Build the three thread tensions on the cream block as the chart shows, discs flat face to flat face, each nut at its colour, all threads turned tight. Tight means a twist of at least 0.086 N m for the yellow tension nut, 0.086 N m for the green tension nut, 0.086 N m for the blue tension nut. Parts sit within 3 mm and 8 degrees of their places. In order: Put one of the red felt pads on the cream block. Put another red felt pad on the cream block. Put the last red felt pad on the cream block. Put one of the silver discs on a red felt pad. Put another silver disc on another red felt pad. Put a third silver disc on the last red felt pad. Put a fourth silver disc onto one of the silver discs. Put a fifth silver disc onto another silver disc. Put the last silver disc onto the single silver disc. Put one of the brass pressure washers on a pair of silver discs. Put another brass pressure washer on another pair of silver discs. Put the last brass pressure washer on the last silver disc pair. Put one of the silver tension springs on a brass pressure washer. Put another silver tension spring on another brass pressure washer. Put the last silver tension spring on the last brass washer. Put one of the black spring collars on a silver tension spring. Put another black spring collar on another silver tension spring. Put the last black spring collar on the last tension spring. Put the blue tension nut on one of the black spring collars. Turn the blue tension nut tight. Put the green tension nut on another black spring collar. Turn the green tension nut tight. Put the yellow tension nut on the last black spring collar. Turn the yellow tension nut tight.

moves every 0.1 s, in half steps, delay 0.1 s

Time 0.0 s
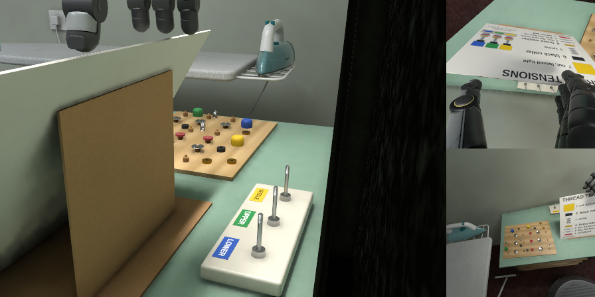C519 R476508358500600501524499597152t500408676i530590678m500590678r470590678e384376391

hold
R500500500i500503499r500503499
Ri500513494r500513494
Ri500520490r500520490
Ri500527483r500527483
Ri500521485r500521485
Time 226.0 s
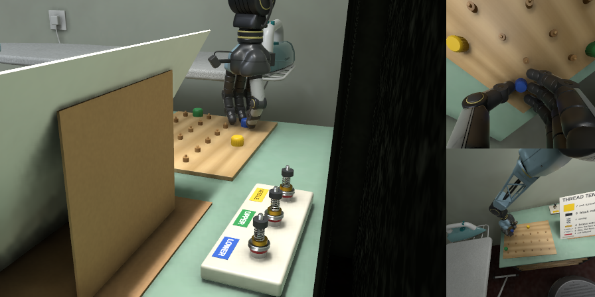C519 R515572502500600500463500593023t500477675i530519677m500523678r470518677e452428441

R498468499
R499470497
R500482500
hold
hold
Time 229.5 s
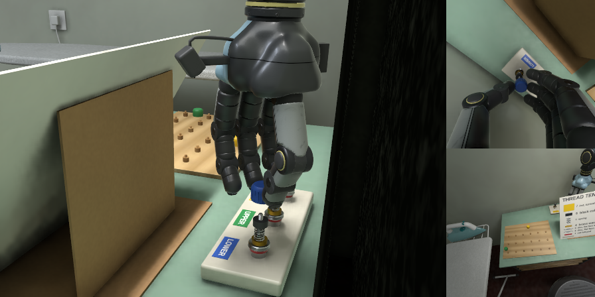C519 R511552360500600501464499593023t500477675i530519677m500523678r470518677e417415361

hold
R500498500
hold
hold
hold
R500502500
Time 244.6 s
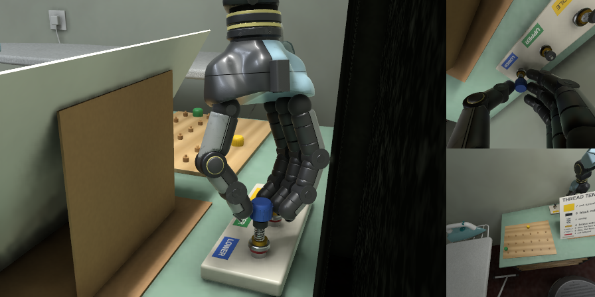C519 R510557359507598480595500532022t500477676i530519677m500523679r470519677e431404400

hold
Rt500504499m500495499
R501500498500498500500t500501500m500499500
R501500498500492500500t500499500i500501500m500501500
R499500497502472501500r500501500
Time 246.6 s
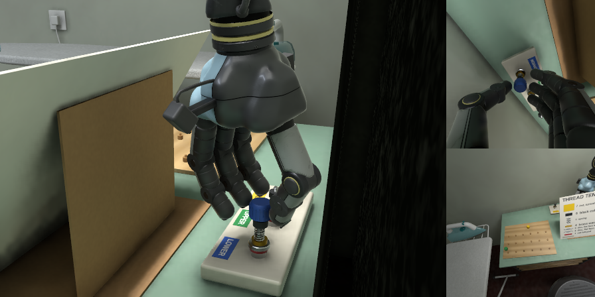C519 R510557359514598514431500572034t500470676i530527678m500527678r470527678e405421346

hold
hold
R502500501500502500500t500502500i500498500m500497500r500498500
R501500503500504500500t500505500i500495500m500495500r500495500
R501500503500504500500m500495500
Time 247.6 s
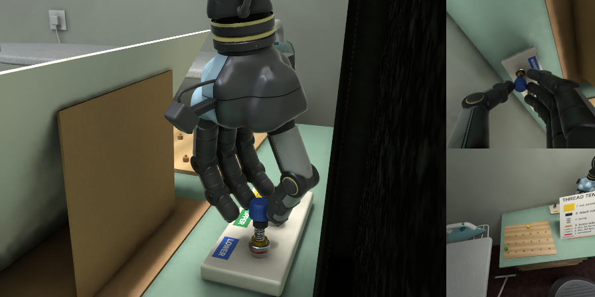C519 R510556359515598514433500574024t500475676i530520678m500522679r470520678e405421346

R499500502500564500500r500499500
R497498501498576499500t500505499i500498500m500496499r500498500
R498498504498582499500
R498498504498584499500i500499500
R499498502500584500500
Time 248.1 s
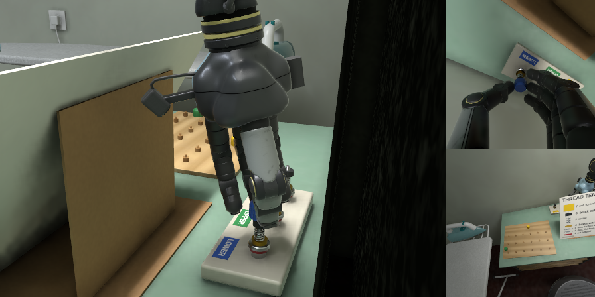C519 R510557359520598502493500600023t500476676i530519677m500522678r470519677e411410361

R499498502500584500500m500495499
R499500502500582500500
R501498503497584501500
R501500503497586501500t500505499i500499500
R501498503497584501500
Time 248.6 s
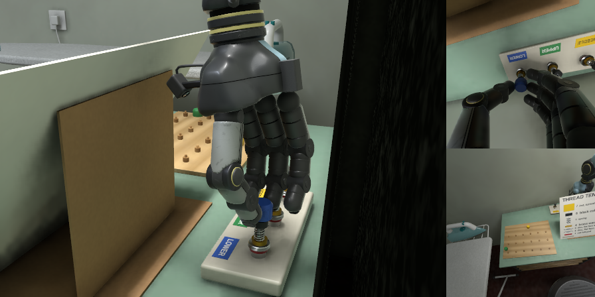C519 R510557359516598487565499576023t500477676i530519677m500523678r470519677e422403384

R502498501499578502500r500499500
R502500501499564502500m500493498
R502500501497538501500
hold
hold
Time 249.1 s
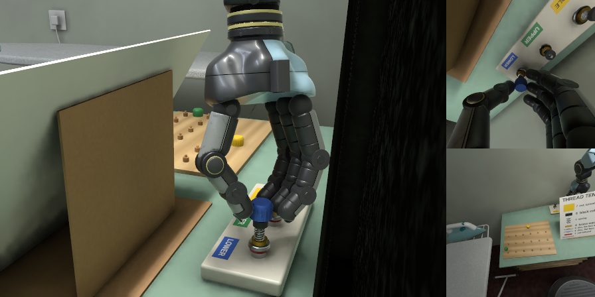C519 R510557359506598480595500531022t500477676i530518677m500522678r470518677e431404400

hold
R500500500500498500500t500502499m500497499
R500500500500492500500t500499500m500501500
R500500500500474500500i500501500r500501500
R497500501500452500500m500501500
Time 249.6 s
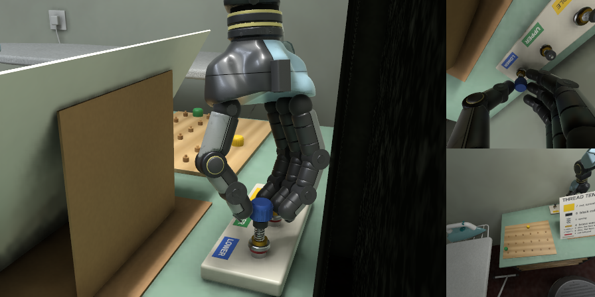C519 R510557359507598480593500536024t500476676i530518677m500523678r470518677e431404400

R498500499502432501500t500499500i500502500m500501500r500502500
R498500499502418501500t500498500i500503500m500502500r500503500
R499500497503414499500t500494500i500507500m500505500r500507500
R499498497501416498500m500503500r500507501
R499498497501416498500t500497500i500505501
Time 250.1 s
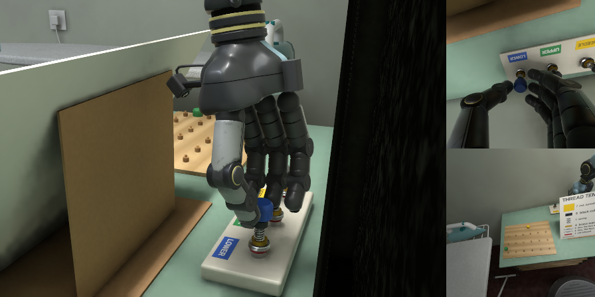C519 R510557359517598489550501586032t500472676i530523677m500527679r470523677e422403385

R498500499502416501500i500503501r500503501
R499502497502416501500
R500500496503416499500
R502500496503418499500i500501500r500501500
R502500496502418501500e462562409
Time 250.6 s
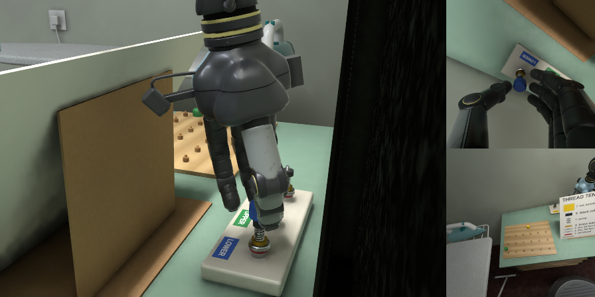C519 R510556359520598504475501597034t500470676i530527678m500528679r470527678e411410361

R501502498502424501500
R501502498503436499500
R500500500503462499500
hold
hold
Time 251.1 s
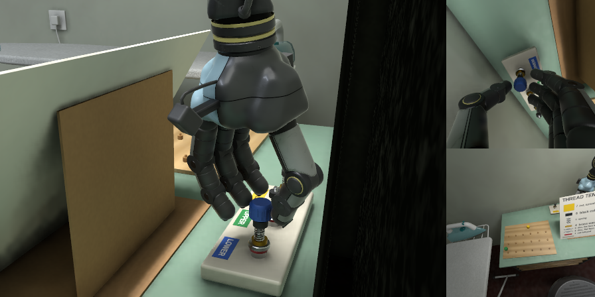C519 R510556359515598515429500571034t500470676i530527678m500528679r470527678e404423344

hold
hold
R498500499500502500500t500503500i500498500m500497500r500498500
Rt500506500i500495500m500494500r500495500
R499500497500504500500i500495500m500494500r500495500
Rt500506500i500495500m500494500r500495500
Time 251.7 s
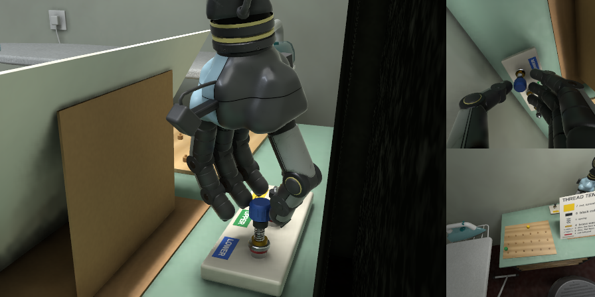C519 R510556359515598515430500572029t500472676i530526678m500525679r470526678e404423344

R500500500500504500500t500505500i500495500m500498500r500495500
R500500500500508500500t500503499i500499500m500497499r500499500
R499500502500526500500t500505497i500499499m500496498r500499499
R499500502500546500500m500495498
R498500504497564501500t500507498i500498499m500493498r500498499
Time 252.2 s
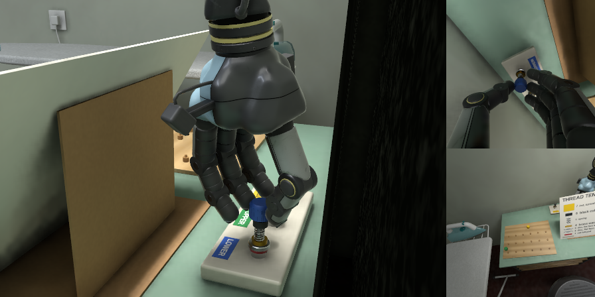C519 R510557359516598514438499578023t500476676i530520678m500522679r470520678e405421345

R498500504497576501500
R498498504498582499500
R500498504500584500500
R500500504500584500500
R501500503498582499500
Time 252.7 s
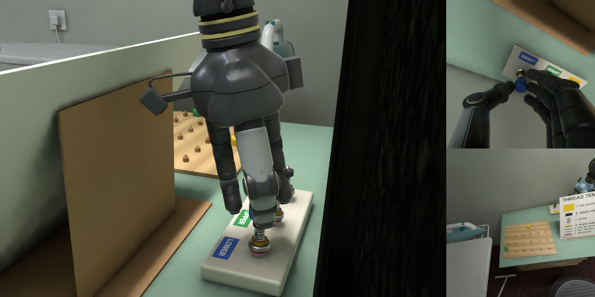C519 R510557359521598500501499600022t500477676i530519677m500522679r470519677e412408364

R501498503497582501500
R503498503499584502500
R503500503499586502500
R504500502497584501500
R504498502497578501500
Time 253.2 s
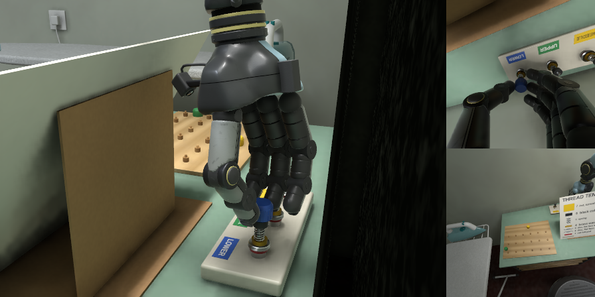C519 R510557359515598487571499571022t500477676i530519677m500523679r470519677e424403387

R504498502497564501500
R503500499497536501500
R503500499498512499500
R501500498500502500500
hold
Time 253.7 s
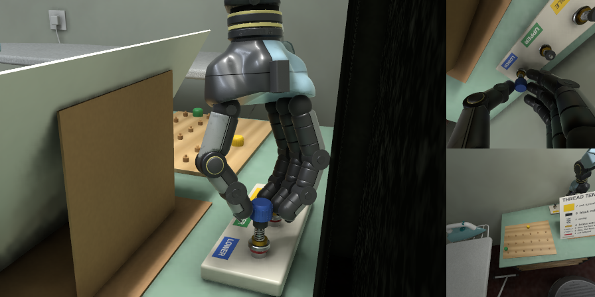C519 R510557359507598480595500532022t500477676i530519677m500522679r470519677e431404399

hold
R500500500500500500500
hold
hold
hold
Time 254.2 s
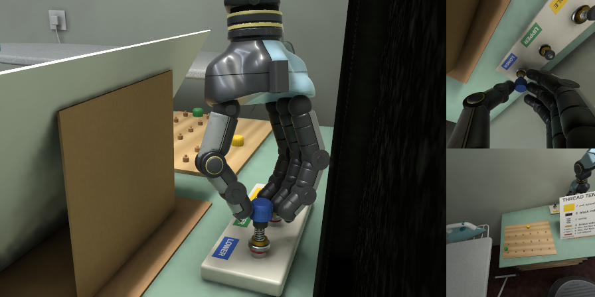C519 R510557359507598481595500530022t500477676i530519677m500522679r470519677e431404399

R500500500500500500500
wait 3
R500500500500496500500t500505498m500494498
R500500500499490502500t500502499m500497499
R500500500499472502500t500499500m500501500
R498500499500452500500i500501500r500501500
R497498497500432500500m500501500
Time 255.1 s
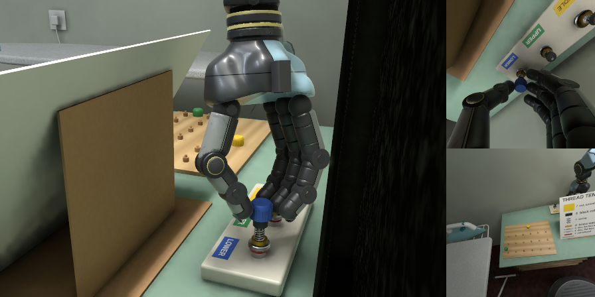C519 R510557359508598481592501540024t500476676i530519677m500523679r470519677e430404398

R497500497500418500500t500499500i500502500m500501500r500502500
R499500497502414501500t500498500i500503500m500502500r500503500
R499500497503414499500t500494500i500506500m500505500r500506500
R499500497503416499500t500495500i500506501m500504500r500506501
R499500497503416499500t500497500m500502500
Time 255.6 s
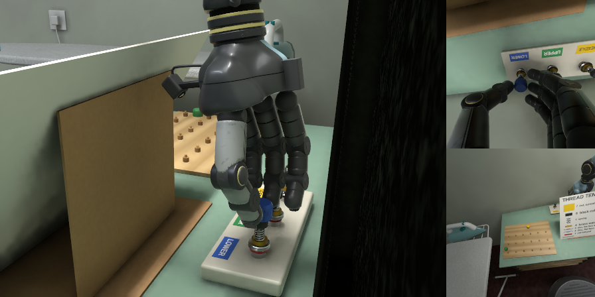C519 R510557359518598491543501590029t500473676i530522677m500526679r470522677e420404379

R499500497502416501500i500503501m500500499r500503501
R500500496502416501500
R500500496503418499500
R499502497503418499500
R501502498503424499500
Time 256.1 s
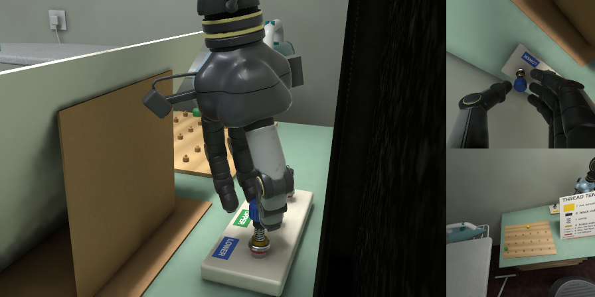C519 R510557359519598506468500595034t500470676i530527678m500528678r470527678e408413355

R503502499502436501500
R501500498500462500500
hold
hold
hold
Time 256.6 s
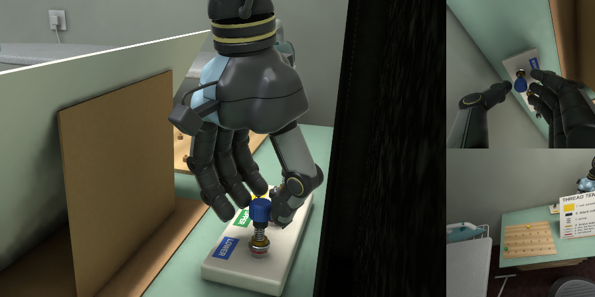C519 R510556359514598514429500571034t500470676i530527678m500528678r470527678e404423344

hold
Rt500501500i500499500r500499500
R500500500500502500500t500505500i500496500m500496500r500496500
Rt500506500i500495500m500495500r500495500
R500500500500504500500t500506500i500495500m500495500r500495500
Rt500506500i500495500m500495500r500495500
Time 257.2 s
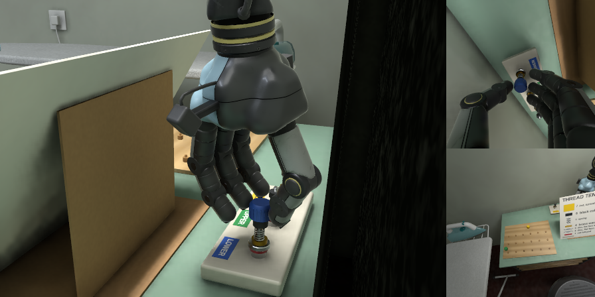C519 R510557359515598514430500572028t500474676i530524678m500525678r470524678e404423344

R498500499500504500500t500501500i500496500m500495500r500496500
R498500499500506500500t500503499i500500499m500499500r500500499
R499500502500524500500t500506497i500499499m500498499r500499499
R499500502500546500500t500507497
R498498504500566500500t500507498i500498500m500496499r500498500
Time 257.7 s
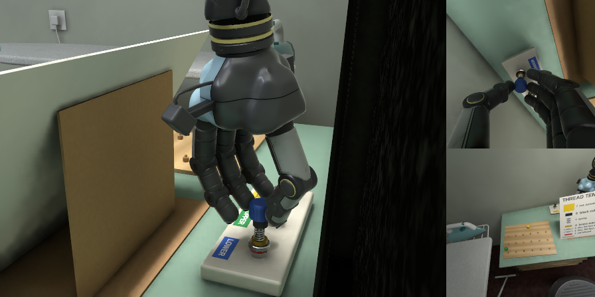C519 R510557359516598513437500578023t500476676i530520677m500523679r470520677e405421346

R498498505500578500500
R499498506500582500500
R500498504498584499500m500495498
R500498504498584499500
R502498505497584501500
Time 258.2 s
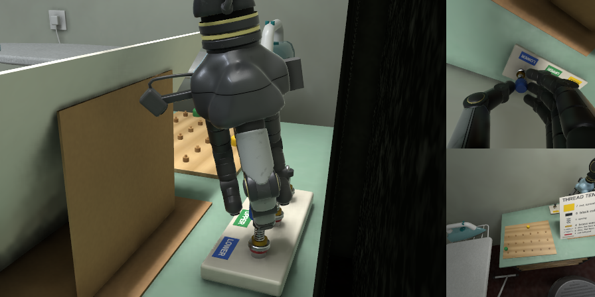C519 R510557359521598501501499600022t500478676i530518677m500524678r470518677e412408364

R502498505499584502500
R502498505498584499500
R503498503498586499500
R505498504497584501500
R505498502499578502500
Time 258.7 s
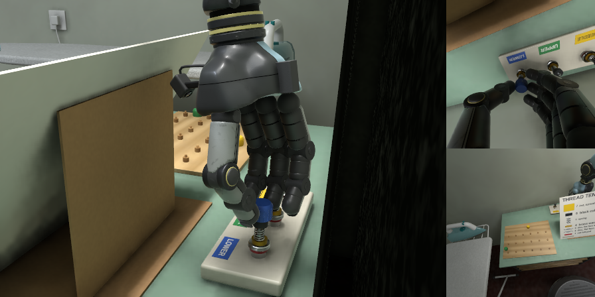C519 R510557359515598486570499571022t500478676i530518677m500524678r470518677e424403388

R504498502499566502500
R504498502498538499500m500494499
hold
hold
R503498499499500502500
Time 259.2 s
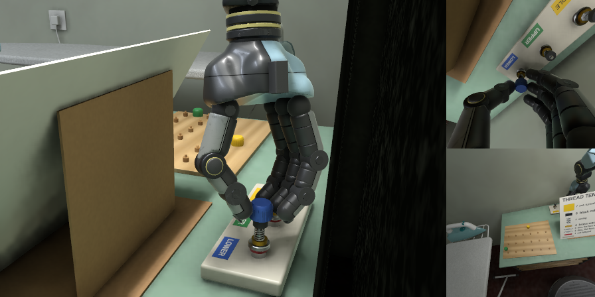C519 R510557359507598481595500532022t500478676i530518677m500523678r470518677e430404399

hold
R502500501500500500500
hold
hold
R503498499500498500500t500504499m500496499
